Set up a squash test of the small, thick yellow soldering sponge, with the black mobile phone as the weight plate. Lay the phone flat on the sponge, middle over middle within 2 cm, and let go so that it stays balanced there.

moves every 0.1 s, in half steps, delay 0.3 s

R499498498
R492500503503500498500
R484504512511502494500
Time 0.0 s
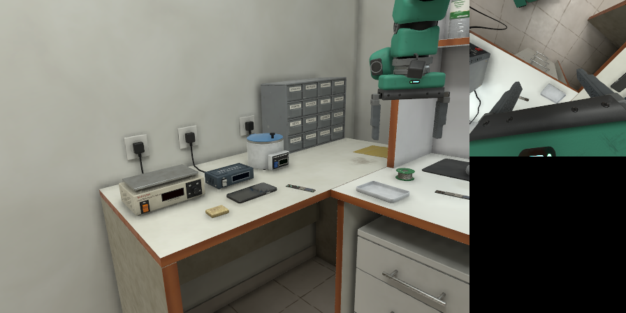C516 R589542413500600500402500518110e578458355

R474508522520502490500
R467510532528502484500
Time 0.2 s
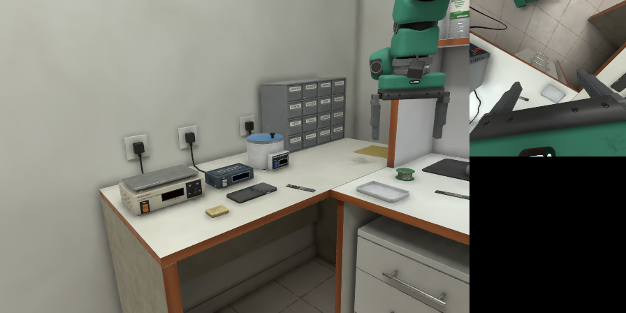C516 R588542413501600501402501518110e577457355

R459514538531504484500
R456512541534504485500
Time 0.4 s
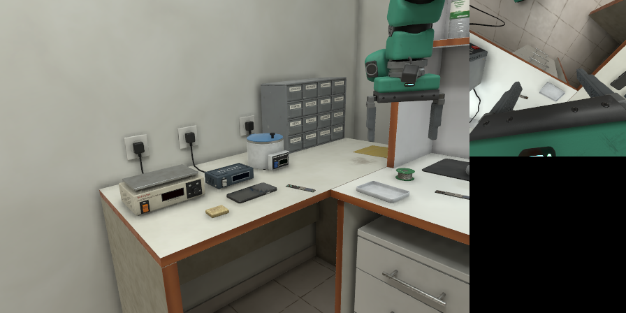C516 R586544415504600508402503519110e574457353

R453514540535504484500
R450514543535502484500
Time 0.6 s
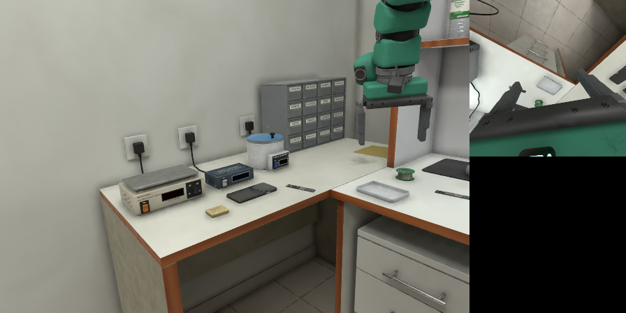C516 R581546420511598519402507521110e567457352

R445518546534502485500
R437518552535504486500
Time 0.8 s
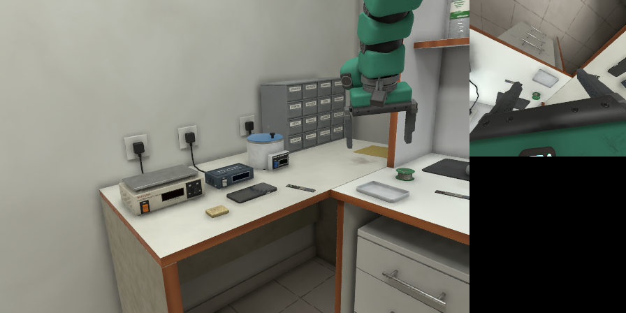C516 R576547425517593531403510523110e558458350

R430522557532504489500
R426526558527504492500
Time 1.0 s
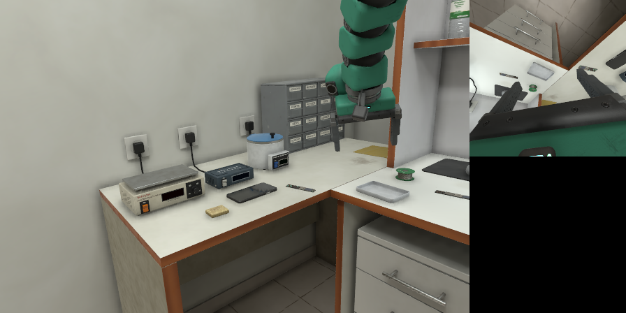C516 R570549430523588542404513525110e549461349

R422528559520504497500
R416528558514502502500
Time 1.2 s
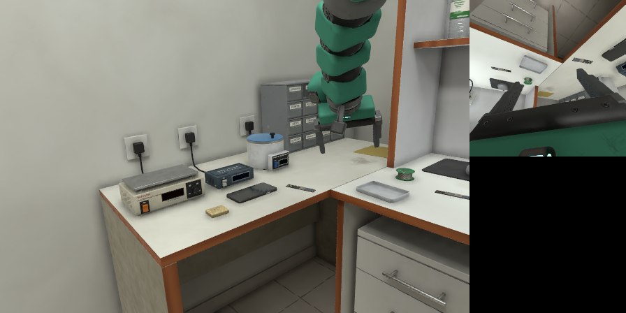C516 R562552436527581551405514529110e539467350

R416530555509502506500
R414534555505502506500e492560543
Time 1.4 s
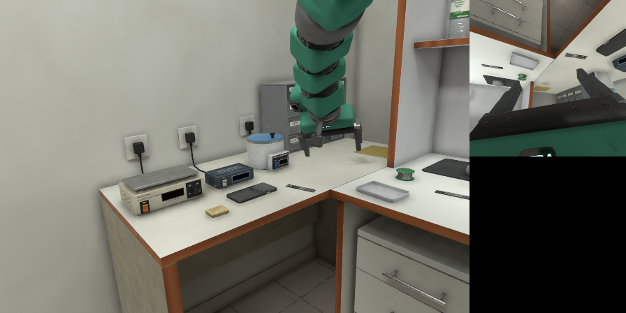C516 R553556442530577557406513532110e532475352

R415532556505500506500e490552553
R415534556504502509500e482550556
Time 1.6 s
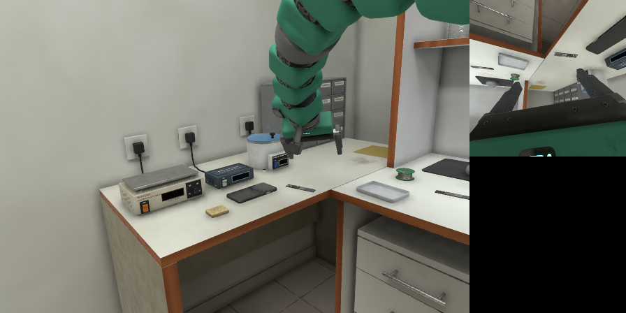C516 R544559448530576558406511534110e529483355

R416536555504502509500e472554556
R416542555505502506500e461566552
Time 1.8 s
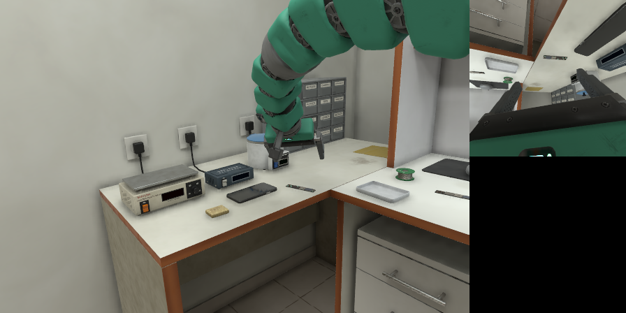C516 R535563455529576559407509535110e528489361

R423548550505502506500e455570546
R424554549508502507500e448578541
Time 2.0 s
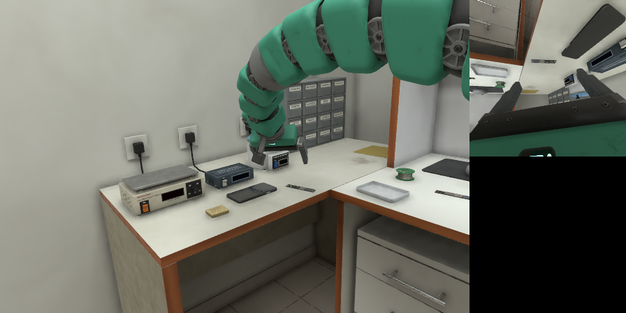C516 R526567461527576559407505536110e526495368

R440560540e454586532
R451558532504500502500e465590524
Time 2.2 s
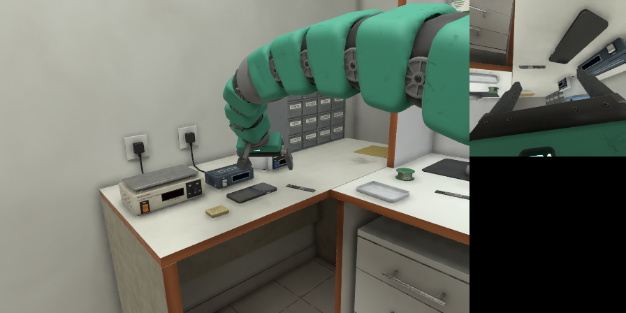C516 R517573467526577559407503537110e521503374

R464548525e469578516
R475534516e473552508
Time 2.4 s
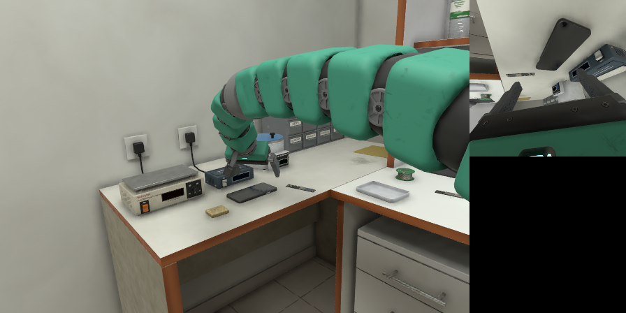C516 R510580471526576559408501538110e515513378

R489518508
hold
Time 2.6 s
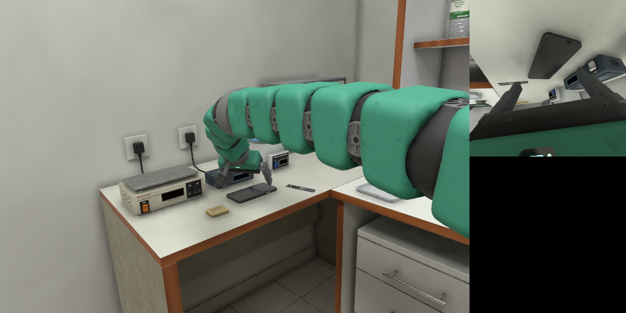C516 R506586474525576559408500539110e512522380

hold
hold
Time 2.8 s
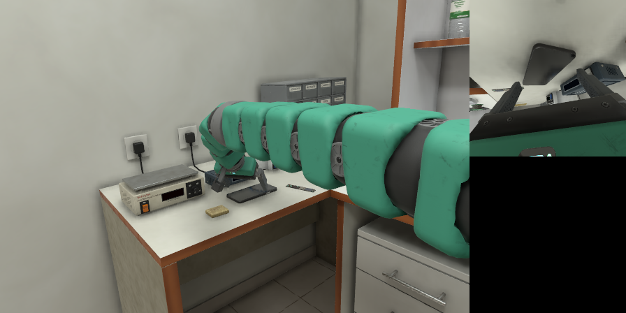C516 R505588475525576560408500538110e510526380

R500498500
hold
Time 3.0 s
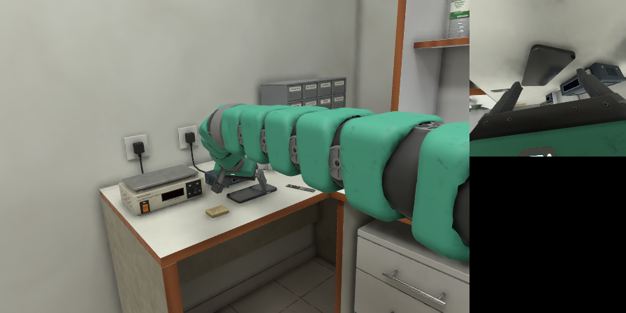C516 R504588475525576560408500538110e510526380

hold
R497494500
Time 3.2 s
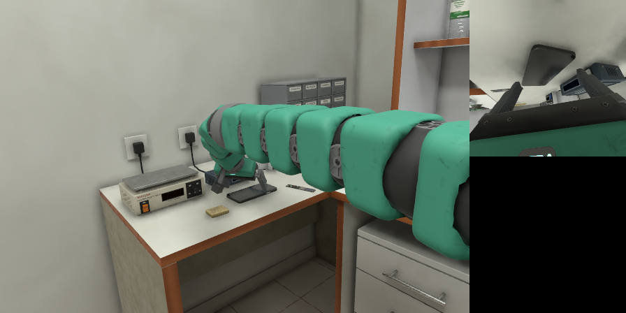C516 R504588475525576560408500538110e510526380

hold
hold
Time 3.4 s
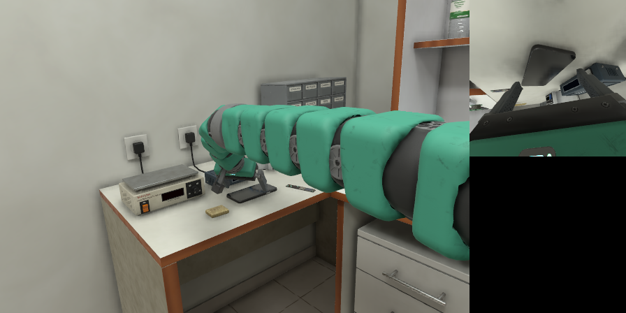C516 R504588475525575561408500538110e510526380

hold
R502500499
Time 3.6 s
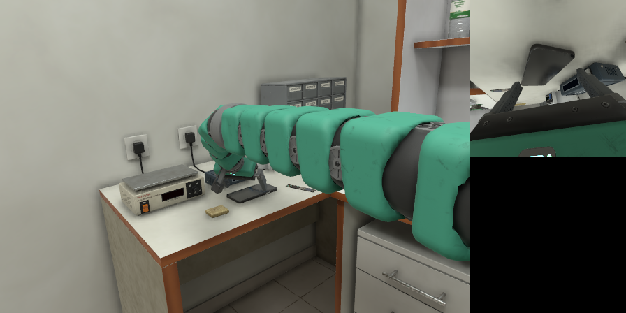C516 R504588475525575561408500538110e510526380

R502504499
R502506499500502500500
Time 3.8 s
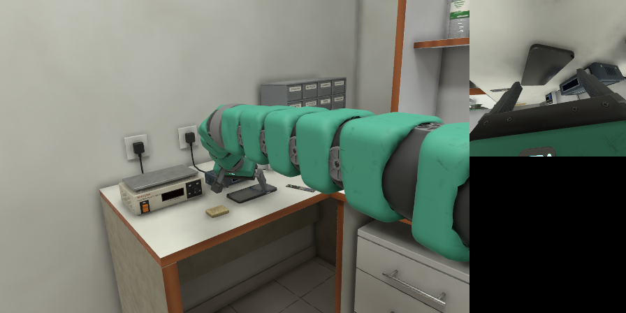C516 R504588475525575561408500538110e510526380

R500506497
R499508498
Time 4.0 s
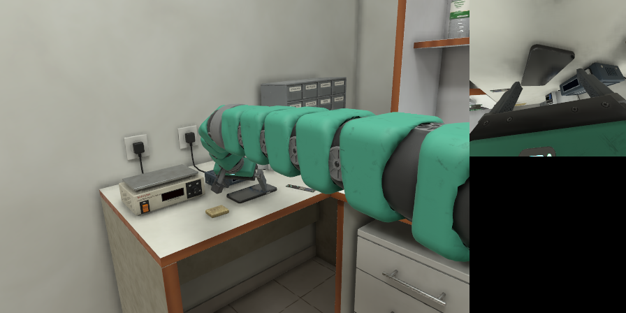C516 R504589475525575561408500538110e510527380

R500506500
R500506500
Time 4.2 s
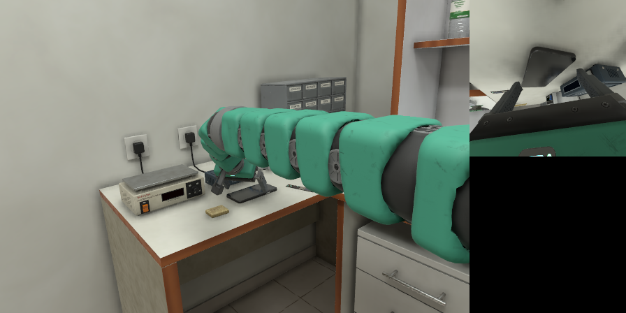C516 R504590475526576560408500539110e510528380

R502506499
R500504497
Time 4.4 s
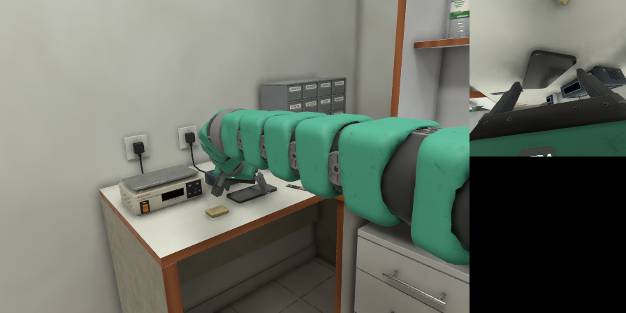C516 R504591475526576560408500539110e510529380

hold
hold
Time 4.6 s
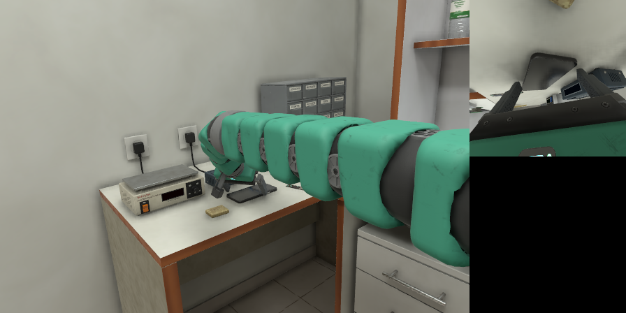C516 R504592475526576560408500539110e510530381

hold
hold
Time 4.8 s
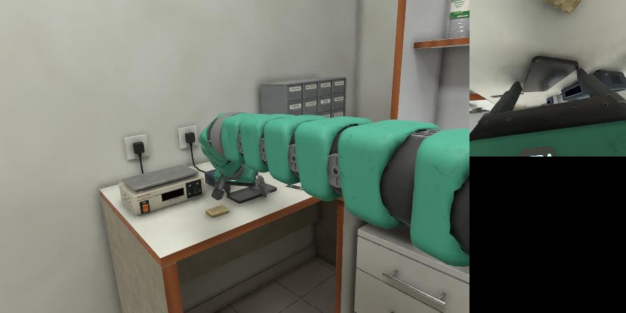C516 R504593475526576560408500539110e510530380

hold
hold
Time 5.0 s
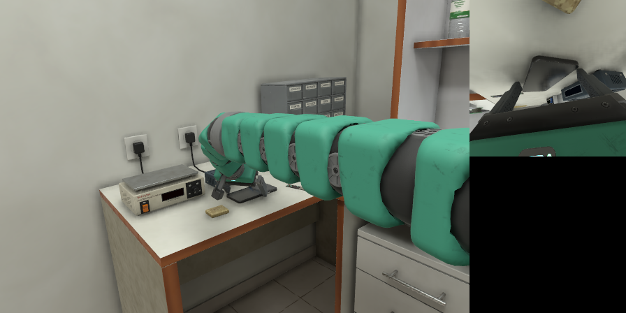C516 R504593475526576560408500539110e510530380

hold
hold
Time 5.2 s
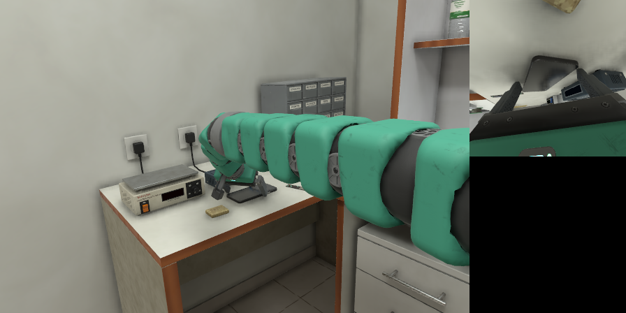C516 R504593475526576560408500539110e510530380

R504498495498500501500
R509498488497502502496
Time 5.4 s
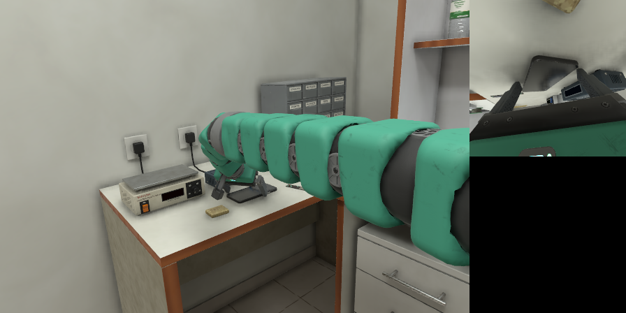C516 R504593475526576560408500539110e510530380

R514498479495504504500
R517500470492504503493
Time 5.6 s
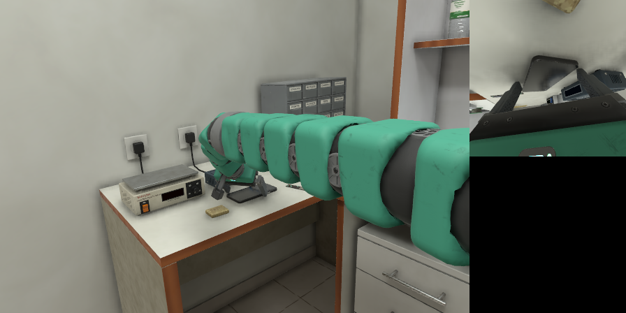C516 R505593475526576560408500539110e510529380

R525498464490504503500
R528496461488506504496
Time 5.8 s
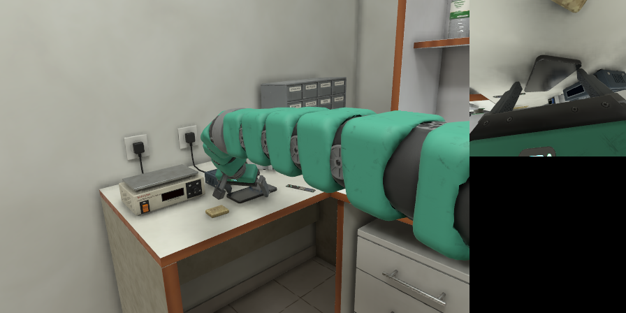C516 R506593473525577558408500540106e511525380

R527498462488506507500
R525498466489504506500
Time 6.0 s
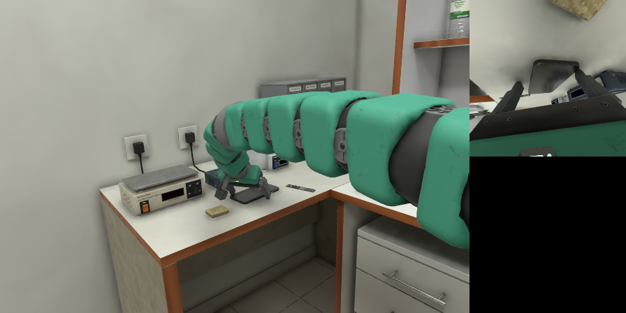C516 R509593469525579556409500541103e513520379

R520496473492504503500
R514498479491504502500
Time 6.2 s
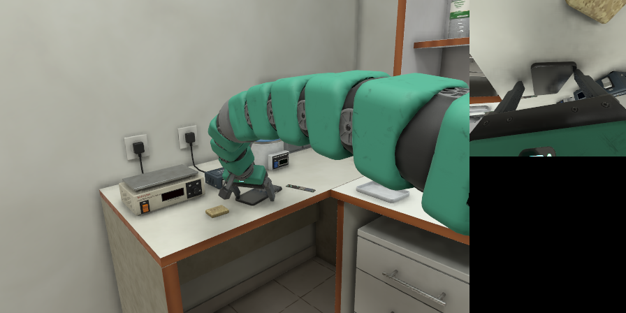C516 R511593465525582552410500543099e515515378

R507496490
R503496498
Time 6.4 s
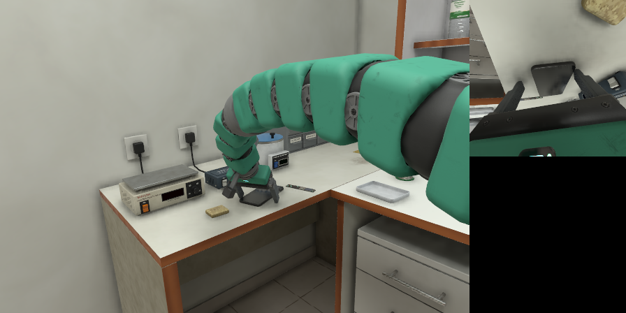C516 R514593462524584549410499544099e516512377

hold
hold
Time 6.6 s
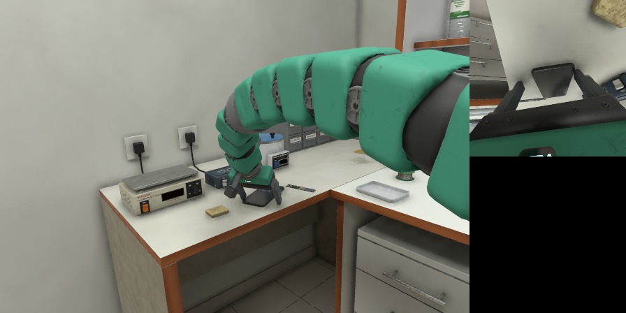C516 R515593461524585547411500545099e517511378

R499496508500502500497
R499496518500504500493
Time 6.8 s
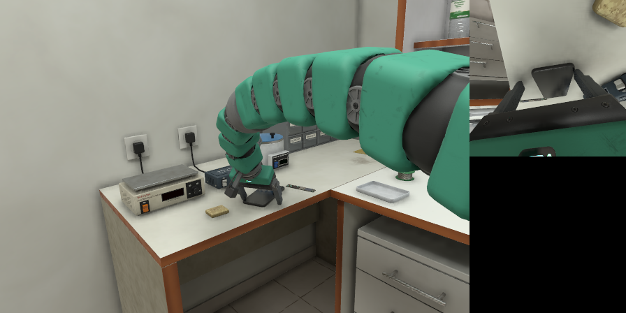C516 R515593461524585547411500545099e517511378

R502500526500508500500
R507500530502510499495
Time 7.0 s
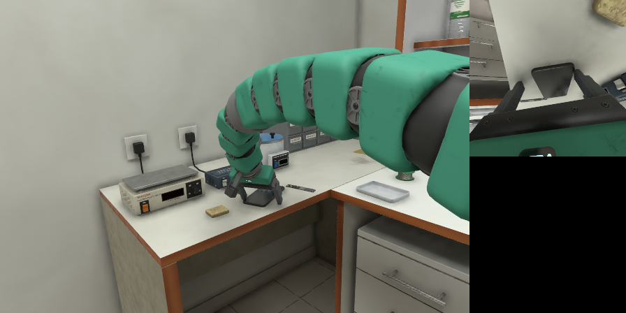C516 R515593461524585547411500546099e517512378

R508500527503508500500
R506498515
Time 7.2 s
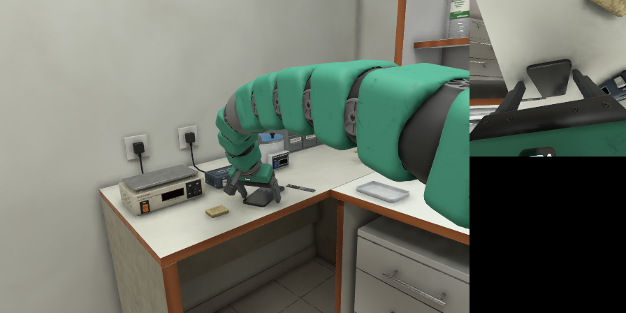C516 R515593464526585545413500549092e516516380

R503498508502502499500
hold
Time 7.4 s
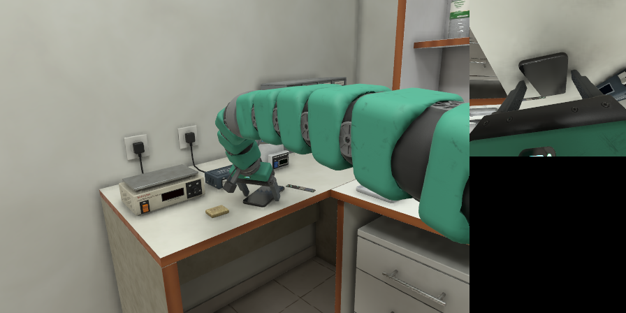C516 R516593468527585545414500552090e517522382

hold
R500496500500500500467
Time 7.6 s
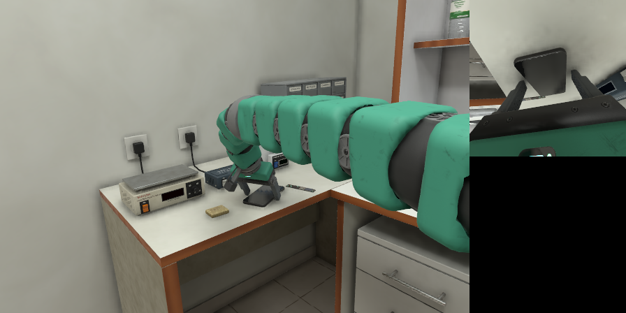C516 R517593469528585545415500552090e517524383

hold
hold
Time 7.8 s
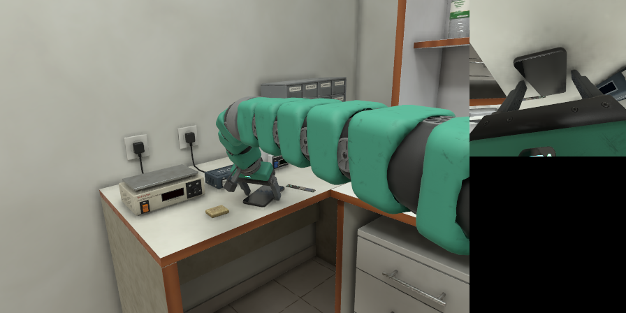C516 R516594469528585545415500552090e517524383

hold
hold
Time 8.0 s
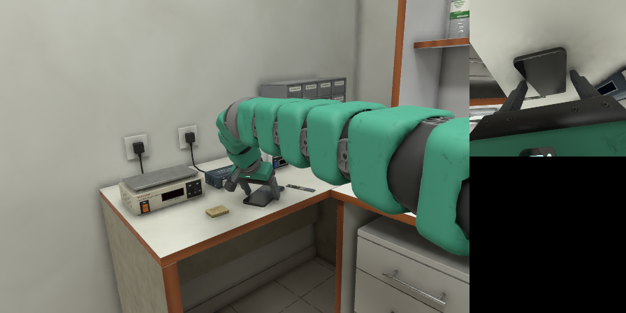C516 R517593469528585545415500553073e517524383

hold
R496480495
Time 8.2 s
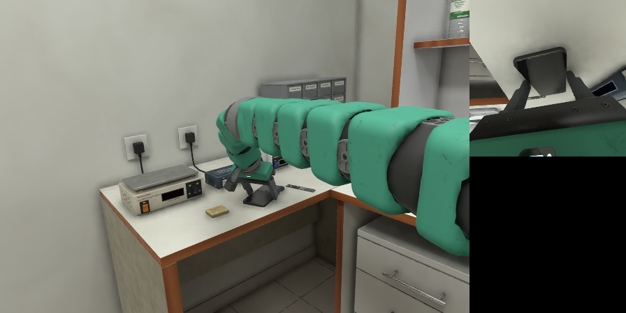C516 R517593469528585545415500553072e517524383

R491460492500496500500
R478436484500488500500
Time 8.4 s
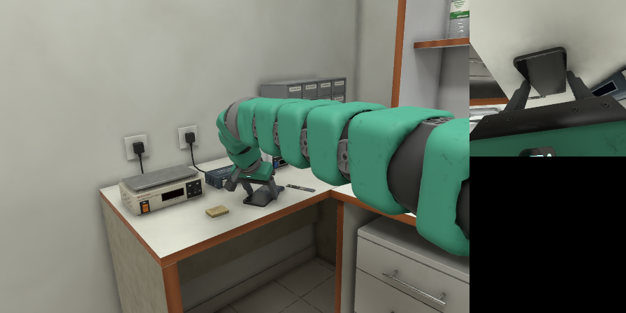C516 R517593469528585545415500552072e517524383

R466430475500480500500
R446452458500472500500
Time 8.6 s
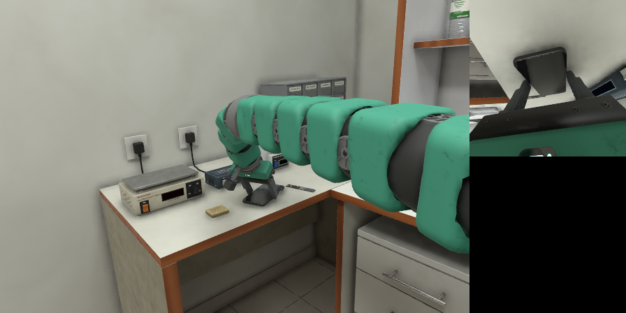C516 R515590468527585545414500551072e516520382

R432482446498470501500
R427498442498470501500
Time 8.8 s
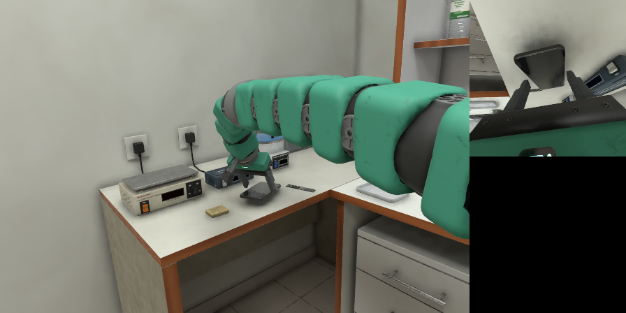C516 R512582466524584548410500544073e516510379

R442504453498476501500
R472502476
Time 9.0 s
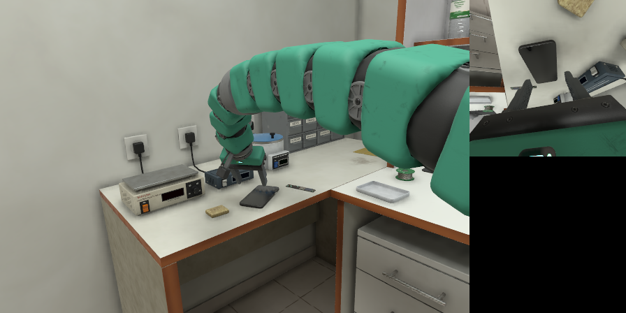C516 R504580460518584551406500533057e513502374

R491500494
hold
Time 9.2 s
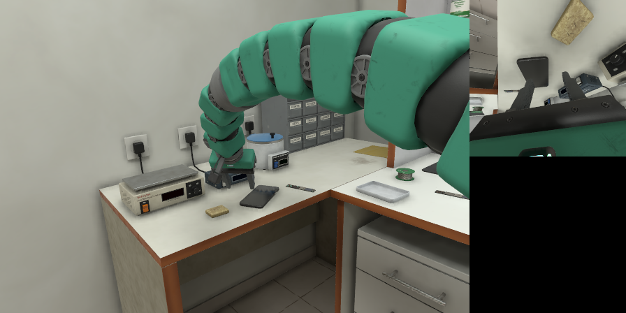C516 R498581454513584552403500524057e511499369

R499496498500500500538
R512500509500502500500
